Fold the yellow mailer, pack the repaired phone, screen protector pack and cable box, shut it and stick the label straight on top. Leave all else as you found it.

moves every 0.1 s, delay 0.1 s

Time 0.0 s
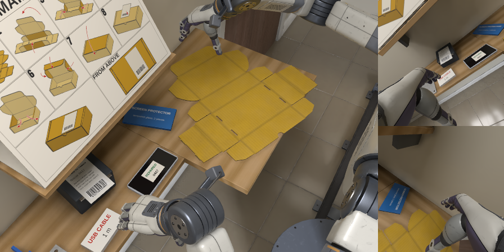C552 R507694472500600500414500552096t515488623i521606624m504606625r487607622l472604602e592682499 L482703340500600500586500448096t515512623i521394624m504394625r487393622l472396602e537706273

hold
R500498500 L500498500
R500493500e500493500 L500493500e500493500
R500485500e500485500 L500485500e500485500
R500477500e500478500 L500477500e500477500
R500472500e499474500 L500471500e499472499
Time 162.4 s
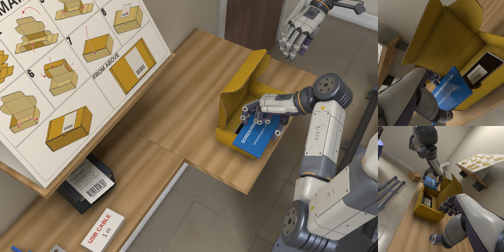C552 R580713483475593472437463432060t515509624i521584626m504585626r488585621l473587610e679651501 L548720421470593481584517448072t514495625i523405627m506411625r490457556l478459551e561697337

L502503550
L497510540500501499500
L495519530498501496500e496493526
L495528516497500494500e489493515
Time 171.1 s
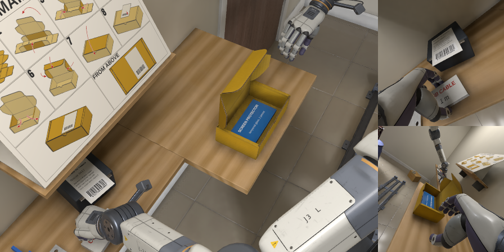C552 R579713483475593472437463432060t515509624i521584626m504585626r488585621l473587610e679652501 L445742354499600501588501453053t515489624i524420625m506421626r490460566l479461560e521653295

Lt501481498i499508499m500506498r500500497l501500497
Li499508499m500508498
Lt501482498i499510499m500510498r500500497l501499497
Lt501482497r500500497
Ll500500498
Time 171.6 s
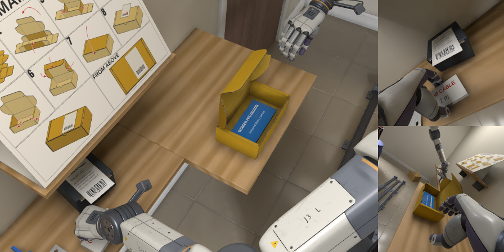C552 R579713483475593472437463432060t515509624i521584626m504585626r488585621l473587610e679652501 L446742354499600501588501453050t515486624i524421625m506421625r490460563l479461556e521653295

Lr500500497l500500498
hold
Lr500499497l500499498
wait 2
Lr499499498l500499498
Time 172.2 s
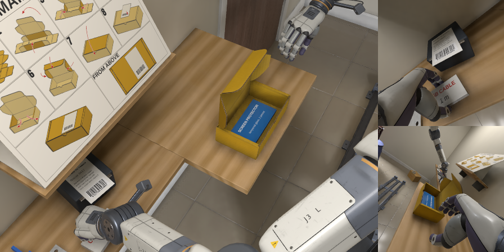C552 R579713483475593472437463432060t515509624i521584626m504585626r488585621l473587610e679652501 L446742354499600501588501453050t515486624i524421625m506421625r491459558l479459552e521653295

hold
R501500500 L500499500
hold
Lr500498499
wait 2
L500492500
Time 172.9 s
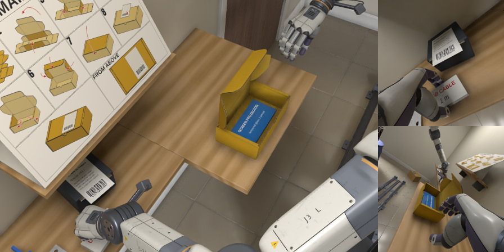C552 R580713483475593472437463432060t515509624i521584626m504585626r488585621l473587610e680652501 L446742354499600501588501453050t515486624i524421625m506421625r490457556l478459551e521653295

L501485499
L501479499
L502481499
L501487500
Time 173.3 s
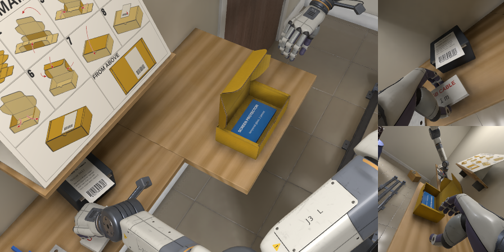C552 R580713483475593472437463432060t515509624i521584626m504585626r488585621l473587610e680652501 L446738354499600501588501453050t515486624i524421625m506421625r490457555l478459551e521650293

hold
L500499500
hold
hold
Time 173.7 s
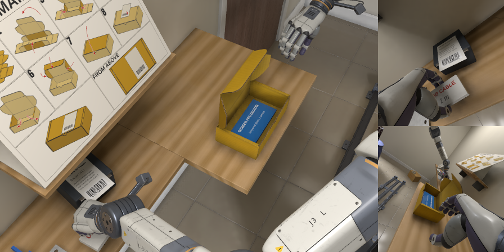C552 R580713483475593472437463432060t515509624i521584626m504585626r488585621l473587610e680652501 L446734354499600501588501453050t515486624i524421625m506421625r490457555l478459551e521649291

L519496489
L538492480
L553490482
R501499499 L556489496501500500500
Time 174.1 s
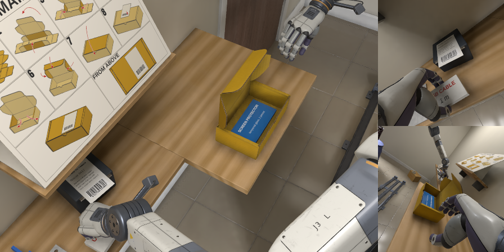C552 R579713483475593472437463432060t515509624i521584626m504585626r488585621l473587610e680652501 L452733350499600501588501453050t515486624i524421625m506421625r490457555l478459551e524646285

L554491514502501501500
L551493525
L550494531501501501500
L551493532501501501500
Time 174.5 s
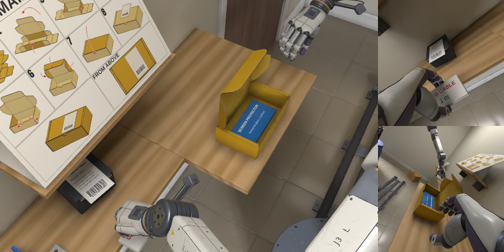C552 R580713483475593472437463432060t515509624i521584626m504585626r488585621l473587610e680652501 L473729353498600502588503452050t515486624i524421625m506421625r490457555l478459551e531642276

L551493531501502502500e503509502
L551493531501502502500
L549493531501501502500
L550493532501501501500
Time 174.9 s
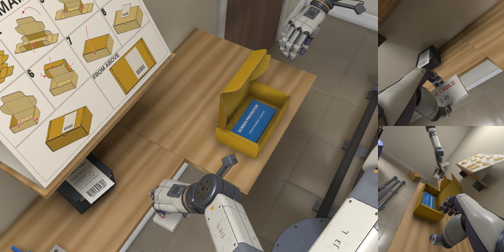C552 R580713483475593472437463432060t515509624i521584626m504585626r488585621l473587610e680651501 L492727365495600504587506451050t515486624i524421625m506421625r490457555l478459551e532645277

L549493531501501501500
L551493531501501501500
L551493531501501502500e506534520
L550493532501501502500e507537525
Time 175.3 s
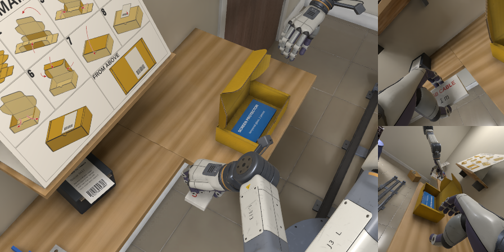C552 R580713483475593472437463432060t515509624i521584626m504585626r488585621l473587610e679651501 L511724377493600505586509450050t515486624i524421625m506421625r490457555l478459551e535656281

L545494537e508541532
L541496541e510544540
L537497546500501500500e510544548
L534498549e511542554
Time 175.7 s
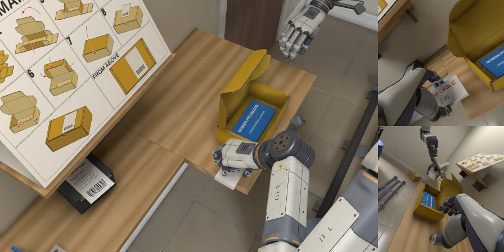C552 R580713483475593472437463432060t515509624i521584626m504585626r488585621l473587610e679651501 L529721391491599507586511449050t515486624i524421625m506421625r490457555l478459551e538671293

L531498550e513537557
L530499551e515532559
L528499552e515526559
L523499552e514520558
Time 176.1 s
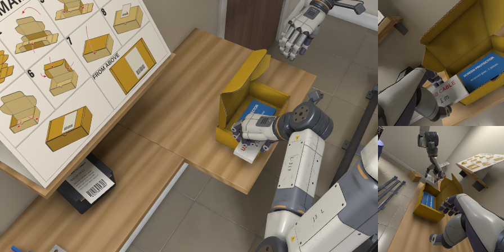C552 R580713483475593472437463432060t515509624i521584626m504585626r488585621l473587610e679651501 L542721410491599507585511449050t515486624i524421625m506421625r490457555l478459551e543686314

L514500551501500501500e511513553
L505501549e507507548
L500506544500500500500e505503542
L497511537499500498500
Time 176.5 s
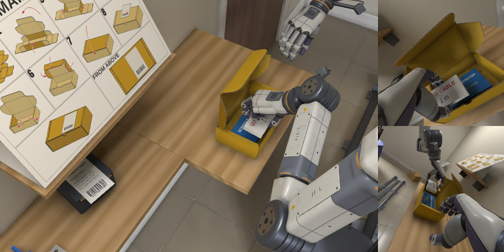C552 R580713483475593472437463432060t515509624i521584626m504585626r488585621l473587610e679651501 L548721430490599507585512449050t515486624i524421625m506421625r490457555l478459551e547692336

L497521523497500494500
L497527510496500492500
L498527502496500493500
L499522500498500496500
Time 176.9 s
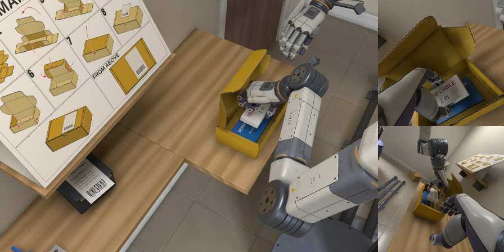C552 R580713483475593472437463432060t515509624i521584626m504585626r488585621l473587610e680651501 L548728440496600503586505449050t515486624i524421625m506421625r490457555l478459551e549692345

L500517500
L500515500
L500509500
L500504499
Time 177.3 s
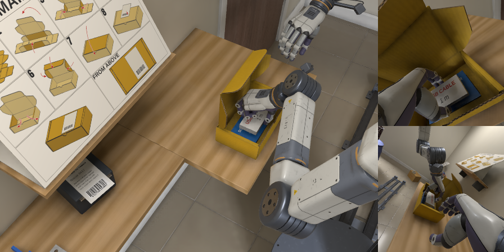C552 R580713483475593472437463432060t515509624i521584626m504585626r488585621l473587610e680651501 L547735440500600501586501449050t515486624i524421625m506421625r490457555l478459551e551693345

hold
hold
hold
R492496499496503505500 Lt501491499i500505499m500505499
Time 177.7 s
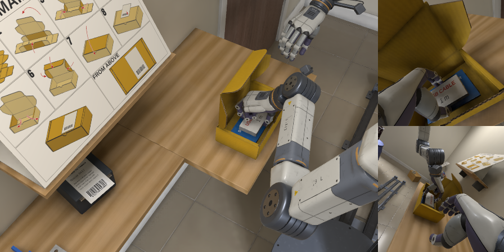C552 R580713483475593472437463432060t515509624i521584626m504585626r488585621l473587610e680651501 L547736440500600501586501449050t515486624i524421625m506421625r490457555l478459551e551693345

R485491498491505509500 L500499500t499500500i500501500m500501500
R480488498488507511500 L500492500t500502500i500498500m500498500e496497501
R480488498487507512500 L500484500t500504500i500495500m500495500e494497502
R480489497488507512500 L500476500502500503500t500503500i500495500m500495500e494497502
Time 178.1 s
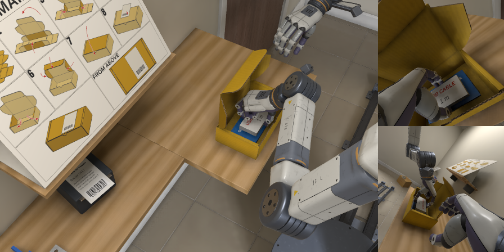C552 R574709482463586464438449441060t515509624i521584626m504585626r488585621l473587610e679656499 L547735440500600501586501449054t515488624i524420625m506420626r490457555l478459551e551693345

R480489497488507512500 L501473500503500505500t500503500
R481489497488507511500 L502471499504500507500t500501500r500502504l500500503
R480489497487507511500 L502473497504501507500l500501503
R480489497488507512500 L501482490504507502500r500502507l501502506
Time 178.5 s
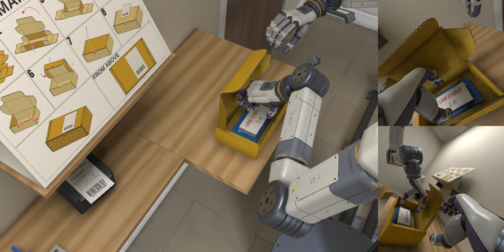C552 R565704481447572455442431457060t515509624i521584626m504585626r488585621l473587610e677666493 L548724440493600505585509449060t515491624i524416625m506416626r490458557l478459552e549692345

R479489497488507512500e488532474 L500493481502514497500l500501503
R480490496488507512500e486532472 L499500475501518494500r500500503l501502503
R480490495488506511500e485530471 L500501474501518493500r500500502l501501503
R487494497492504507500e489520480 L499500475501518492500r500500502
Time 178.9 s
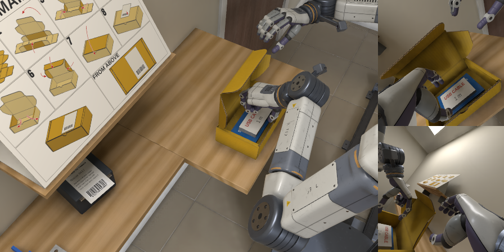C552 R557699479433554450452416474060t515509624i521584626m504585626r488585621l473587610e673677484 L548721433497600509575508435060t515491624i524416625m506416626r490459563l479461557e544690335

L499500476501519492500r500500502l500500502
R500500501 L498500476501519493500r500500502
L497499476502519494500
L495498475502519494500r500501501
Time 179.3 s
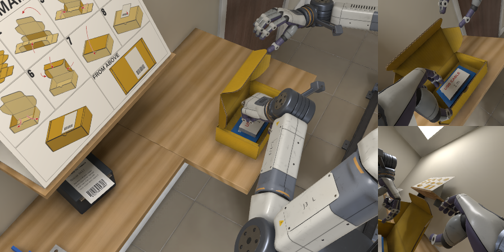C552 R555698479429549449455413480060t515509624i521584626m504585626r488585621l473587610e670682479 L548721423509599510557503418060t515491624i524416625m506416626r490459565l479461559e536683320

L493497475503519495500e477465465
L490497475503520495500e477462468
L489497475503520496500e480461470
L488496476504520497500e483461473
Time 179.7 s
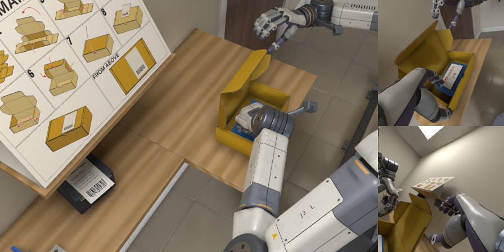C552 R555698479429549449454413480060t515509624i521584626m504585626r488585621l473587610e670682479 L546720414518598510534503406060t515491624i524416625m506416626r490460566l479461559e527671307

L487495476505519498500
L486495476505519498500
L486495476504519497500
L485495476504519497500
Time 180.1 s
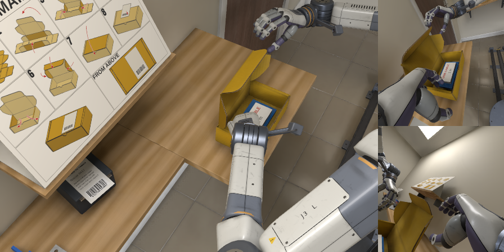C552 R555698479429549449454413480060t515509624i521584626m504585626r488585621l473587610e670682479 L541718405523597510509508401060t515491624i524416625m506416626r490460566l479461559e521656297

L486495476504519498500
L486495476505519498500
L487493479506518498500
L488491492511510498500
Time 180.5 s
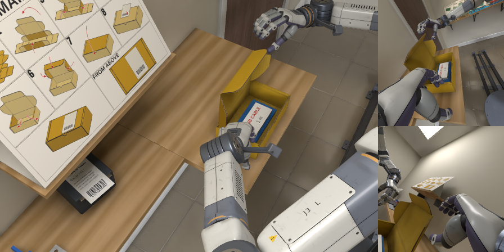C552 R555698479429549449454413480060t515509624i521584626m504585626r488585621l473587610e670682479 L535716395528596509485514402060t515491624i524416625m506416626r490460566l479461559e518644292

L488489505516501499500
L488488513518495500500
R500500500 L487488515519493500500
L488488515519493500500
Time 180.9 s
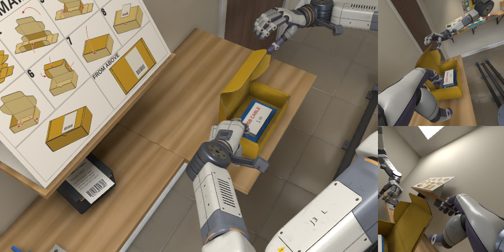C552 R555698479429549449454413480060t515509624i521584626m504585626r488585621l473587610e670682479 L531712398528592528483533407060t515491624i524416625m506416626r490460566l479461559e522645288

L488489515519493500500
L488489515519493501500
L488489515519493500500
L488489515519492500500
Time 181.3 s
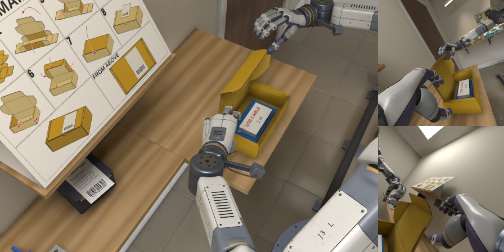C552 R555698479429549449454413480060t515509624i521584626m504585626r488585621l473587610e670682479 L526707404525582552491556417060t515491624i524416625m506416626r490460566l479461559e528653286

L488489516520492500500e531541505
L488489516520492501500e536546510
L488490515519493501500e538547516
L488490515519493500500e537544521
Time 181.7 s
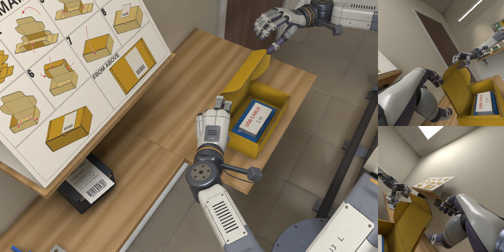C552 R555698479429549449454413479060t515509624i521584626m504585626r488585621l473587610e670682479 L521702411518565574499575434060t515491624i524416625m506416626r490460566l479461559e539668288

L488491514518493500500e535540525
L492494510512495500500e524526519
hold
hold
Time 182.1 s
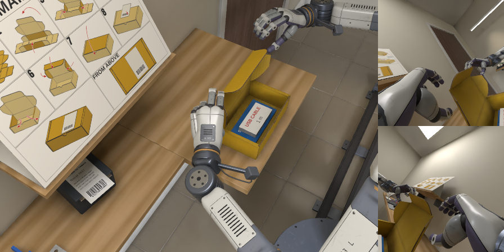C552 R555698479429549449454413480060t515509624i521584626m504585626r488585621l473587610e670682479 L517698416512549586503587450060t515491624i524416625m506416626r490460566l479461559e552682296

hold
R495500492 L505500508e504506506
R490500484 L510500516e508511512
R487500479500500501500 L513500521
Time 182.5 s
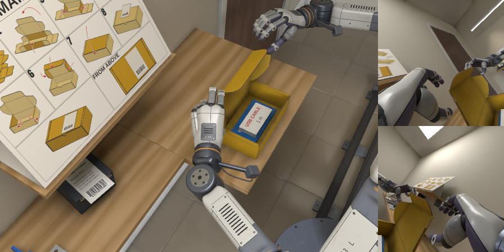C552 R553698477429549449454413479060t515509624i521584626m504585626r488585621l473587610e670682478 L518698418512549586503587450060t515491624i524416625m506416626r490460566l479461559e553683297

R487500479501500501500 L513500521500500501500
R488501478502499501500 L514501520500501502500
R491502479503498501500 L514503517500502504500
R498506483506496503500 L514506509500504507500
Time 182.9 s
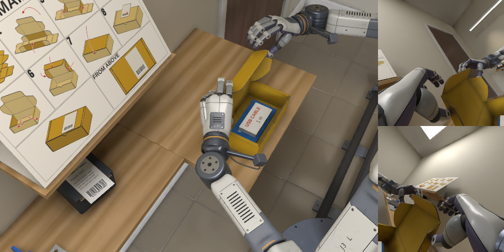C552 R549698469429549450456413478061t515508624i521584626m504585626r488585621l473587610e668685476 L523698426512549586501587450061t514492624i524416625m506416626r490460566l479461559e555687302

R506509487509494505500t501501500 L515509501500506510500t501499500
R512510489508493507500t501501500e503501497 L516510494502506511500
R516509490506494509500e504501495 L516509491505506510500t502499500
R516509490505494509500 L516508491506506508500
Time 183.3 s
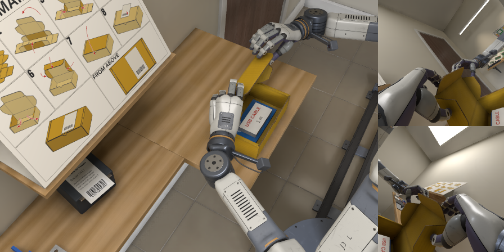C552 R551701464429550449464413466059t514510624i521584626m504585626r488585621l473587610e667686475 L528701426511550586487587452060t514491624i524416625m506416626r490460566l479461559e556688303

R516510490505494509500 L516509491506507508500e508503500
R516511490505493509500 L515510491505507508500e505502500
R515512491504493509500t503500501 L515512491505507508500t503500501e505502500
R514512492505493508500 L514513491505507508500
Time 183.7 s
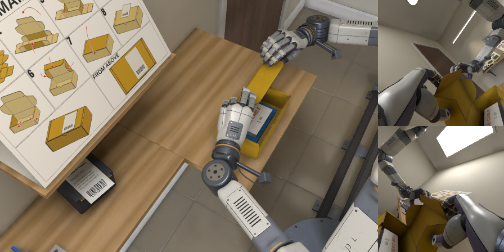C552 R557705460428545447477413457060t514509624i521584626m504585626r488585621l473587610e669687472 L534704422513545588473588460060t514490624i524415625m506416626r490460566l479461559e559690303

R514513492505493508500t503501500i500500499 L514514492505507508500t504500501
R513514493506493508500t503501500 L513513493504507509500
R512515493506492507500t501504500i500499500m500498500r500495500l500495500 L512515493503507509500t502500500m500501500
R511515493508493504500t501506500i500497500 L511515493500507510500t501493499i500504500m500504499r500500499
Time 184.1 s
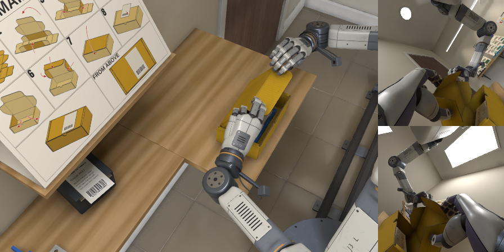C552 R563709457428541444491414449061t515509624i521585625m504585626r488585621l473586610e668688470 L540709419516541590460586468062t515492625i524415625m506416626r490460566l479461559e561690304

R511514494511494501500t501507499i500496500m500496499r500494500l500495500 L510514493496506510500r500500497l500499498
R510512494515497496500i500496500l499497500 L509511494490504511500l501499498
R509509495517498493500t501505500i500496500m500497500r500496500l499497500 L509509494485502511500t500494500i500505500m500504500r500500497l501500497
R509508495518499490500t501502500i500496500m500497500l500496500e517483516 L508508494482501511500i500505500m500505500r500500497l501500498e481482480
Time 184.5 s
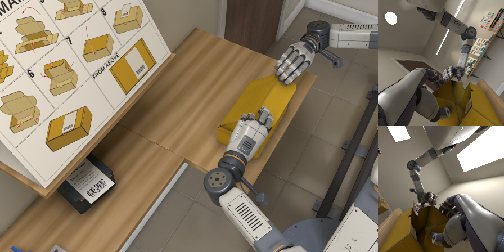C552 R567715455432550446494424436053t515514624i521582625m504581625r488578621l473580610e669687472 L543715416516550585446577465054t515487624i524417625m506419625r490460563l479461557e560689302

R508508497518500489500r500497500e515482518 L507509495482500511500t500495500i500505500m500505500l500500498e478481482
R506509498518500489500t500501500m500497500r500497500l500497500e513482519 L505509496482500511500t500507500i500496500m500495501r500499503l500500503e476480486
R505507498516500490500t500493500i500506500m500506500r500510500l500511500 L504507497483500510500t500509500i500494500m500493500e476482490
R502495499511500494500t499491500i500508500m500509500r500513500l500513499 L501494498489500507500t500511500i500491500m500490500l500500503e479484493
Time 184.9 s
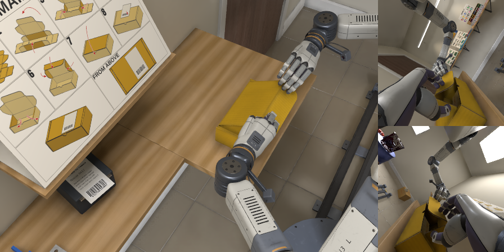C552 R570719454441570460486442420049t515515624i521579625m504580625r488575622l473577610e675680478 L546719414507570571436558449051t515485624i524419626m506419625r490460563l479461557e552682295

R499482501m500510500 L499481500i500495500m500494500r500500502l500500502e484487494
R497472502m500507500 L497472501t500503500m500498500l500500501
R499472505t500498500m500501500 L497472501499499499500m500501500
R503483523m500498500 L496477501494496498500
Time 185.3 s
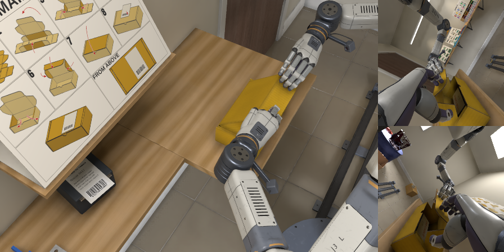C552 R570712455443575466483449416067t515507624i521587625m504591625r488588622l474586610e677675483 L545712413504575565434551445067t515494624i524413626m506411625r490459566l479461560e545677293

R508496544500500499500m500497500 L496484500488492497500
R508506558500501498500m500498500 L496487500484489497500
R502510558499501495500e486493515 L496487500483488497500
R489518549498502489500m500499500 L496487500483488497500
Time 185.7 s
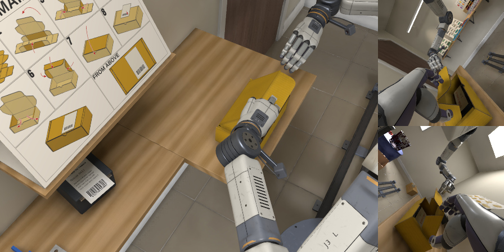C552 R573711471445576466482449416066t515506624i521587625m504588625r488588621l474586610e677672487 L544706413500585553442543431066t515494624i524413626m506412625r490460566l479461560e538671292

R475524538498504484500 L496488499484489496500
R466528527498505480500 L495489499484488496500
R463528522498505479500 L495488500484488496500
R463528519498505479500 L496489501484487496500
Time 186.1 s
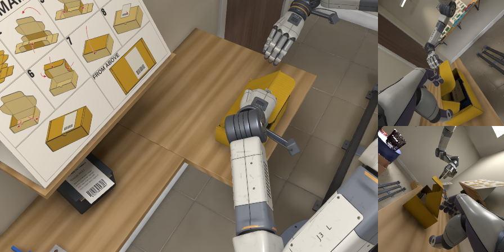C552 R564720485460585465467451419066t515506624i521587625m504587625r488588621l474586610e663673492 L542702412497594533455529415066t515494624i524413626m506412625r490460566l479461560e533668295

R463528516498505480500 L497489502485486497500
R459528508498505481500 L498491504486484497500
R456525495498505483500 L499492506488483497500
R458518475499503488500 L500493508491482497500
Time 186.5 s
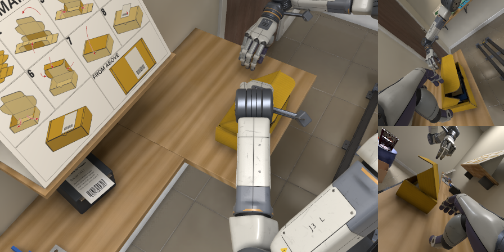C552 R550731490481591463451459423066t515506624i521587625m504587625r488588621l474586610e639675493 L541698412497599514474512404066t515494624i524413626m506412625r490460566l479461560e530670302

R464510460 L501494509493481498500
R468505450e485508486 L504496511496480499500
R469502447 L506497513498480499500
R469502448 L506498514500480500500
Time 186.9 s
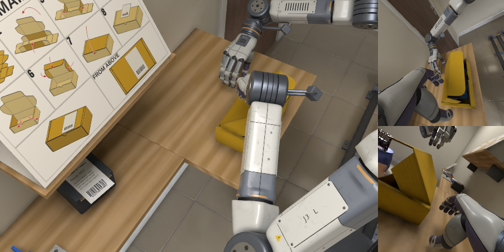C552 R536735475488592463446463424066t515506624i521587625m504587625r488588621l474586610e625677488 L541696416498600505499505400066t515494624i524413626m506412625r490460566l479461560e530675312

R470502450 L505499515501480500500
R480502467 L505501515502479501500
R492500485 L506501516502480501500
R500500499 L507501516503480502500
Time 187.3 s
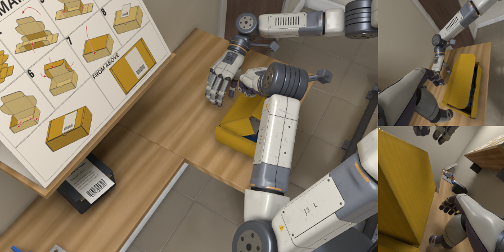C552 R526736459488592463446463424066t515506624i521587625m504587625r488588621l474586610e619680482 L543696421497600506527506404066t515494624i524413626m506412625r490460566l479461560e535683320

R501500501500500500500 L508500517503480502500
R500500501 L508501516503479502500
L506501516503480501500
L506502516502480501500
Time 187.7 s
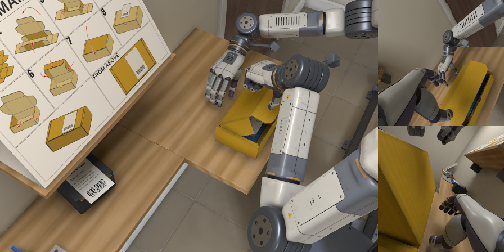C552 R526736459488592464446463424066t515506624i521587625m504587625r488588621l474586610e619680481 L546696428493599508551511415066t515494624i524413626m506412625r490460566l479461560e543689330

L506501516502480501500
L507500516502480502500
L507501516503480502500e520506529
L507501516503480502500e519504530
